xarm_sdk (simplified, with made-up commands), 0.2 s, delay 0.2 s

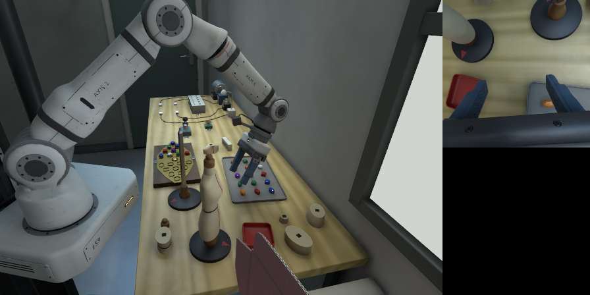R 477 241 127, -38 -34 -86, -47 87 -13, 80. Base. Camera 537 -408 562, -15 87 -47, 98 18 1
arm.set_servo_cartesian([476.8, 240.9, 126.7, -171.4, -29.3, -155.7])
arm.set_gripper_position(615)
base.move(0.0, 0.0, 0.0)

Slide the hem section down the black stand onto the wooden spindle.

arm.set_servo_cartesian([517.3, 217.7, 124.4, -173.9, -29.5, -171.6])
base.move(-0.2, 0.0, 0.0)
